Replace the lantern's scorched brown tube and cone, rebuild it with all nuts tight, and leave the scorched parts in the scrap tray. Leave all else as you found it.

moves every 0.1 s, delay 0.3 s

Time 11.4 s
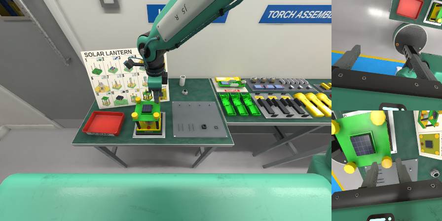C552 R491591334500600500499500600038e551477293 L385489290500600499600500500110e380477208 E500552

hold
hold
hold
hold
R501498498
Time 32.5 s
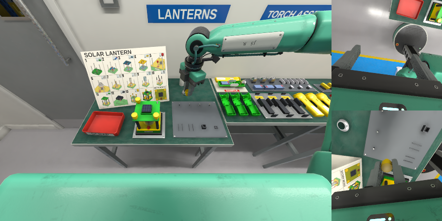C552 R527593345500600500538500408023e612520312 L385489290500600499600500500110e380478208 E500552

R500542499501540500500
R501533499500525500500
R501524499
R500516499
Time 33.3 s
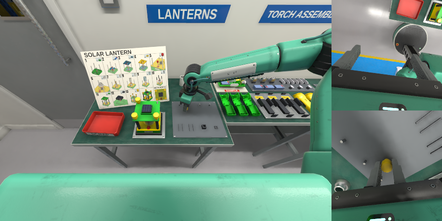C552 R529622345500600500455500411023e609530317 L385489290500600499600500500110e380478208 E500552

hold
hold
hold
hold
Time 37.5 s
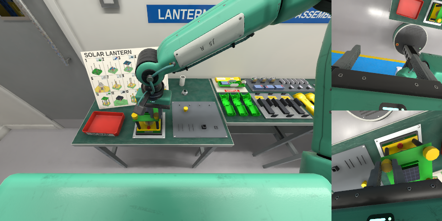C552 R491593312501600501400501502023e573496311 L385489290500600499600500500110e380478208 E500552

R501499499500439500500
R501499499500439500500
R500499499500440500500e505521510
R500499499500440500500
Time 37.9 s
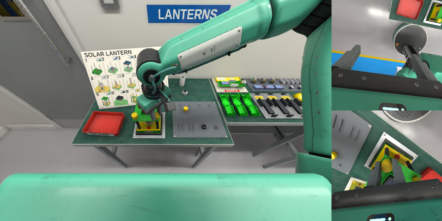C552 R491593312501600501436501423023e578506318 L385489290500600499600500500110e380477208 E500552

R500499499500439500500
R501499499500439500500e504518507
R501499499500439500500
R501499499500439500500
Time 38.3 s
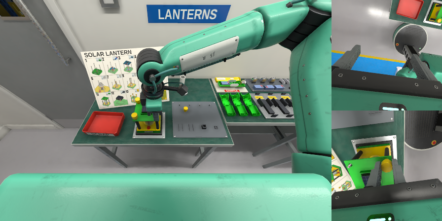C552 R491593312501600501518500402023e580515322 L385489290500600499600500500110e380477208 E500552

R501499499500440500500e502516505
R501499499500440500500
R501499499500439500500
R501499499500439500500e500514504
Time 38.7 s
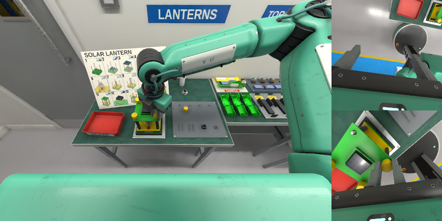C552 R491593312500600500593500463023e582525325 L385489290500600499600500500110e380478208 E500552

R501499499500439500500
R501499499500439500500
R501499499500440500500
R501499499500444500500e500512503
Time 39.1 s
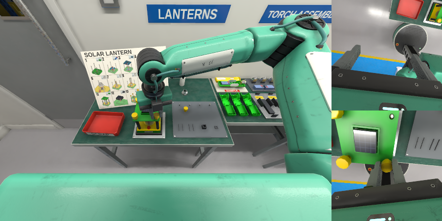C552 R491593312500600500592500539023e582529326 L385489290500600499600500500110e380478208 E500552

R501499499500464500500
R501499499500486500500
hold
hold
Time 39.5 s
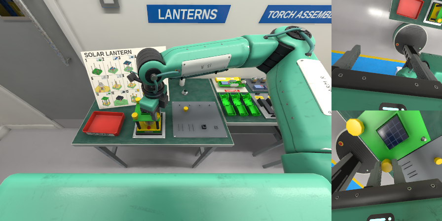C552 R491593312500600500534500594023e582536328 L385489290500600499600500500110e380478208 E500552

R501499499500525500515
R501499499500550500500e500487497
R501499499500561500500
R501499499500561500500
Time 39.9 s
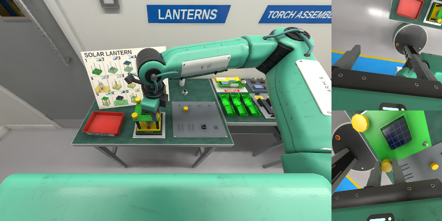C552 R491593312500600500541500591037e582536328 L385489290500600499600500500110e380478208 E500552

R501499499500561500500
R501499499501561501500e501485496
R501499499501561500500
R501499499500561500500e498483495
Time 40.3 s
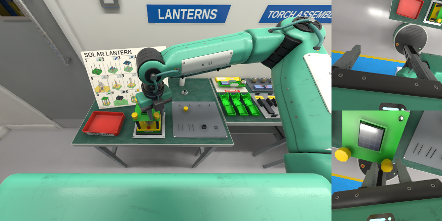C552 R491593312501600500593500536038e582531327 L385489290500600499600500500110e380477208 E500552

R501499499500562501500
R501499499500562501500
R501499499500561500500e497482494
R501499499500561500500
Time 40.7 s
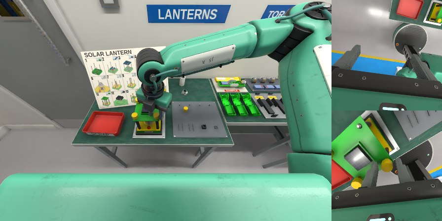C552 R491593312500600501580500440038e581522324 L385489290500600499600500500110e380477208 E500552

R501499498500561500500e495480492
R501500498500561500500
R501499499500561500500
R501499499500561500500e494479490
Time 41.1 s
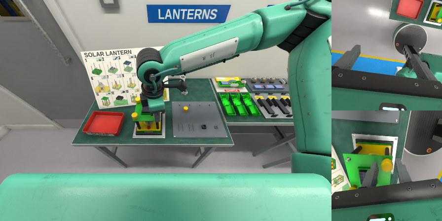C552 R491593312501600501513500401038e580517322 L385489290500600499600500500110e380477208 E500552

R501499499500561500500
R501499499501561500500
R501499499501561500500e490476487
R500499499500561500500
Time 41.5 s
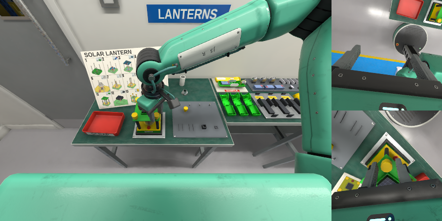C552 R491593312501600500423501436038e577505317 L385489290500600499600500500110e380477208 E500552

R500499499500561500500
R501499499500561500500
R501499499500561500500e485473479
R501499499500553500462
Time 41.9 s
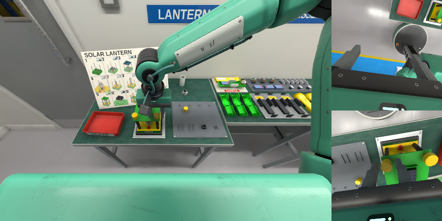C552 R491593312501600500402501520038e573496311 L385489290500600499600500500110e380478208 E500552

R501499499501511500500
R501499499500466500500
R501500500500443500500
R501500500500439500500
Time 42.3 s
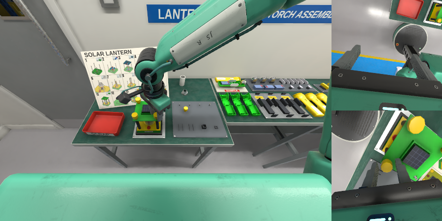C552 R491593312501600500435501576026e568487305 L385489290500600499600500500110e380477208 E500552

R501500499500438500500
R501500499500438500500
R501500499500439500500e510525515
R501500500500439500500
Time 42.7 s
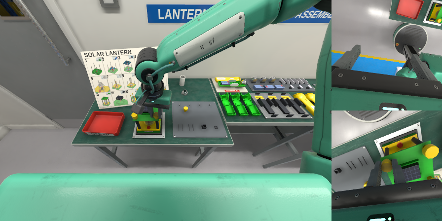C552 R491593312501600500400501507023e573495311 L385489290500600499600500500110e380477208 E500552

R500500499500439500500
R500500499500439500500e506522511
R500500499500439500500
R501499500500439500500
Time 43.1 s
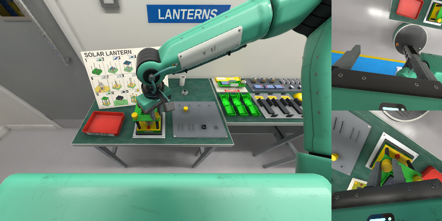C552 R491593312501600501441501419023e579509319 L385489290500600499600500500110e380477208 E500552

R501499499500438500500e504520508
R501500499500438500500
R501499499500439500500
R501499499500439500500e502518506
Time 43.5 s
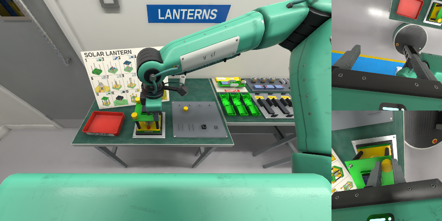C552 R491593312500600501516501401023e580515322 L385489290500600499600500500110e380477208 E500552

R501499499500439500500
R501499498500439500500
R501499499500439500500e500514504
R501499499500438500500
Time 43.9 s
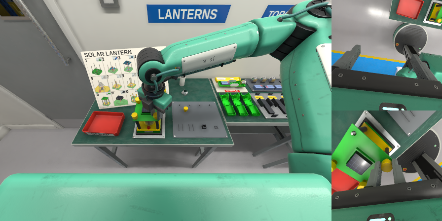C552 R491593312500600501592500461023e582525325 L385489290500600499600500500110e380477208 E500552

R501499499500438500500
R501499499500439500500
R501499499500439500500e499513503
R501500499500443500500
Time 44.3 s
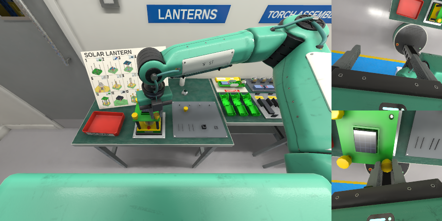C552 R491593312500600500588500548023e583532327 L385489290500600499600500500110e380478208 E500552

R501500499500464500500
R501500499500486500500
hold
hold
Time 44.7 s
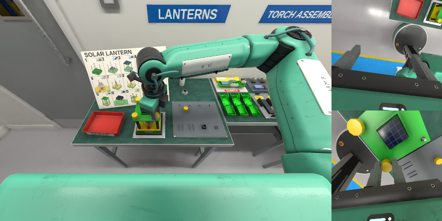C552 R491593312500600500531500595023e582536328 L385489290500600499600500500110e380477208 E500552

R501500499500525500515
R501500499500550500500e499487497
R501499499500561500500
R501498499500561500500
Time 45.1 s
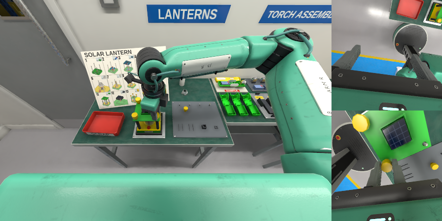C552 R491593312500600500541500591033e582536328 L385489290500600499600500500110e380477208 E500552

R502499499500561500500
R501499499500561500500e499484496
R501499499500561500500
R500499499500561500500
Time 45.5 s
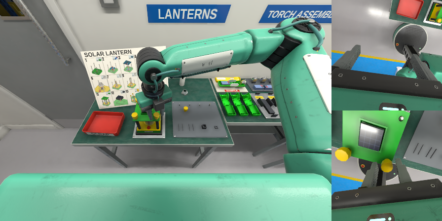C552 R491593312500600500597500525038e582530327 L385489290500600499600500500110e380477208 E500552

R501499499500561500500e498484495
R501499499501561500500
R501499499501561500500
R501499499500561500500e497482493
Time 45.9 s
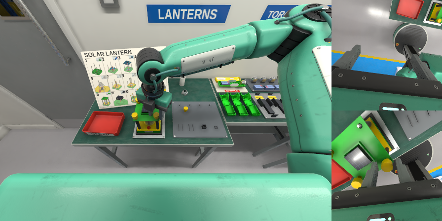C552 R491593312501600500580500440038e581523325 L385489290500600499600500500110e380477208 E500552

R501499499500562501500
R501499499500562500500
R501499499500561500500e495480492
R501499499500561500500
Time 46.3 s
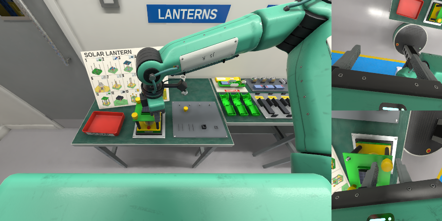C552 R491593312501600500503500400038e580515322 L385489290500600499600500500110e380477208 E500552

R501499498501561500500
R501500499501561500500e492478488
R501499499500561500500
R501499499500561500500
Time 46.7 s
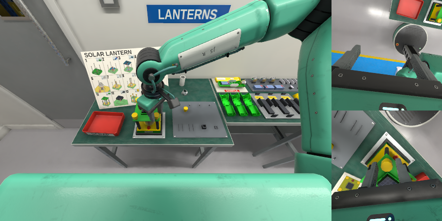C552 R491593312501600500431501428038e578509319 L385489290500600499600500500110e380477208 E500552

R501499499500561500500e488475484
R501499499500553500462
R501499499500511500500
R501499499500466500500
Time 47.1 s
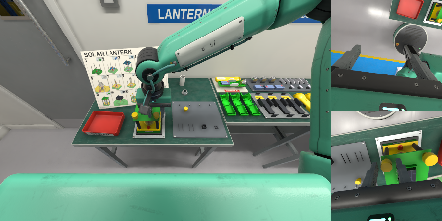C552 R491593312501600500400501509038e575499314 L385489290500600499600500500110e380477208 E500552

R501499500500443500500
R501499500500439500500
R501499499500439500500e509524514
R501499499500439500500
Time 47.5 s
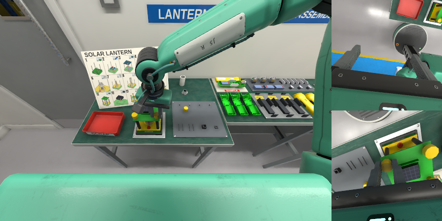C552 R491593312501600500400501506023e574496312 L385489290500600499600500500110e380477208 E500552

R501499499500438500500e507522512
R501499499500439500500
R501499499500439500500
R500499499500439500500e506521509
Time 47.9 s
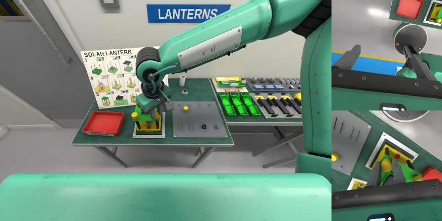C552 R491592312501600501433501426023e578507318 L385489290500600499600500500110e380477208 E500552

R500499499500439500500
R500499499500439500500e503518507
R501499499500439500500
R501499499500438500500
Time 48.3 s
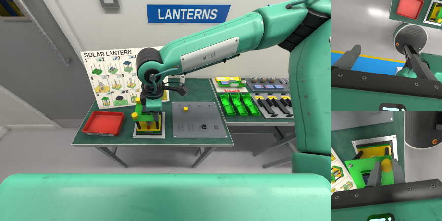C552 R491593312501600501516501401023e580516322 L385489290500600499600500500110e380477208 E500552

R501499499500438500500e502517505
R501499499500439500500
R501499499500439500500
R501499499500439500500e500515504
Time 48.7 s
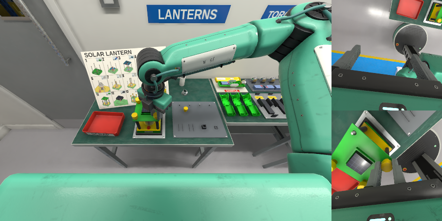C552 R491593312500600501592500462023e582526325 L385489290500600499600500500110e380478208 E500552

R501499499500439500500
R501499499500439500500
R501499499500439500500e500513503
R501499499500443500500
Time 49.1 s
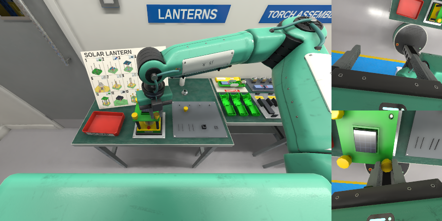C552 R491593312500600500593500538023e582531327 L385489290500600499600500500110e380478208 E500552

R501499499500463500500
hold
hold
hold
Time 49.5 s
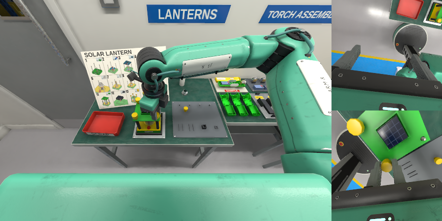C552 R491593312500600500531500595023e582537328 L385489290500600499600500500110e380477208 E500552

R501499499500525500515
R501499499500550500500e499487497
R501500499500560500500
R501499499500561500500
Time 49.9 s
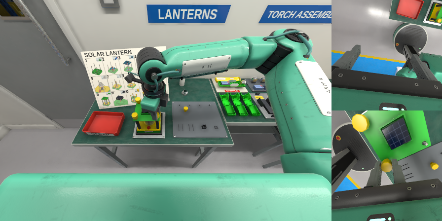C552 R491593312500600500533500595027e582537328 L385489290500600499600500500110e380477208 E500552

R501499498500561500500e499486497
R501499499500561500500
R501499499500561500500
R501499499500561500500e499484495
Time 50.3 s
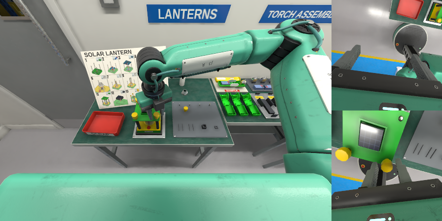C552 R491592312500600500593500535038e582532327 L385489290500600499600500500110e380477208 E500552

R501499499500561500500
R501499499500561500500
R501499499500561500500e498482494
R501499499501561501500
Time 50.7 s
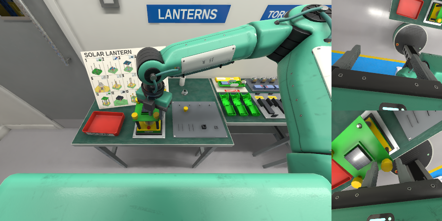C552 R491592312501600500580500440038e581523325 L385489290500600499600500500110e380477208 E500552

R501499499501562500500
R501500499500562500500e495481493
R501499499500561500500
R501499499500561500500
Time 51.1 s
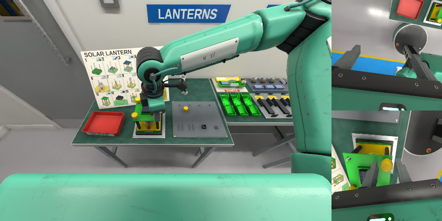C552 R491592312501600501503501400038e580516322 L385489290500600499600500500110e380477208 E500552

R501499499500561500500e494479489
R501499499500561500500
R501499498501561500500
R501499499501561500500
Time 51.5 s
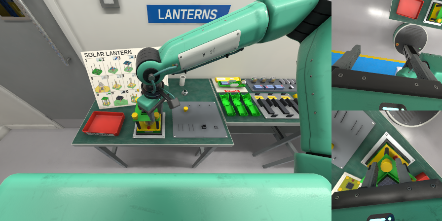C552 R491593312501600500431501428038e579510319 L385489290500600499600500500110e380477208 E500552

R501499499500561500500e489475485
R501499499500553500462
R501499499500511500500
R501499499500466500500
